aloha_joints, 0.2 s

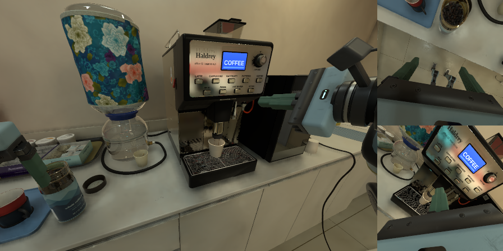R joints 92 58 -5 142 60 -93 169, 444 -296 372, 97 18 -17, 25 -54 80, 0. L joints 143 49 -82 107 107 -108 73, 463 244 241, 14 3 -99, 20 -98 0, 100. Torso joints 392. Base. Head -17 22. Camera 208 -28 434, 89 -27 -38, -30 -96 0
[2.499, 0.849, -1.434, 1.866, 1.863, -1.876, 1.273, 0.91, 1.600, 1.005, -0.086, 2.472, 1.055, -1.628, 2.953, 0.00, 0.392, 0.000, 0.000, 0.000, -0.300, 0.386]

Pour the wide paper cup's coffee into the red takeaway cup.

[2.499, 0.848, -1.434, 1.865, 1.863, -1.876, 1.273, 0.91, 1.599, 1.006, -0.084, 2.472, 1.056, -1.627, 2.953, 0.00, 0.392, 0.001, 0.033, -0.005, -0.300, 0.386]
